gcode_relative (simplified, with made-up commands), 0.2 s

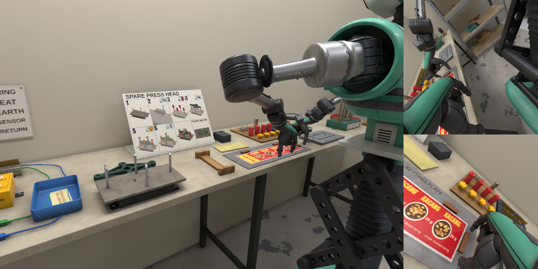R 401 -179 37, 0 -2 -100, 100 0 0, 38, tips 15 11 124, 15 83 125, 6 43 74, -10 40 66, -21 39 59. L 280 84 70, 1 0 -100, -2 100 0, 42, tips 15 -7 125, 15 -86 125, 7 -44 74, -10 -40 66, -22 -39 60. Base. Camera -264 884 424, 78 -54 -31, -56 -83 3

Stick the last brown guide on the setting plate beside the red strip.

T1 G91 G1 X-18.5 Y0.0 Z1.1 A0.0 B0.0 C0.0 S39.7
